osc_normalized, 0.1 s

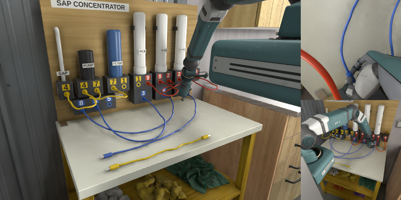R 711 -266 68, 54 -65 -52, -1 62 -79, 2, tips 19 34 106, 18 58 108, 7 45 63. Camera -136 478 404, 82 -48 -32, -51 -86 1

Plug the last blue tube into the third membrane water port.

[0.012, -0.007, 0.000, 0.000, 0.000, 0.000, 1.00, 0.000, 0.000, 0.000, 0.000, 0.000, 0.000, 0.000, 0.000, 0.000]
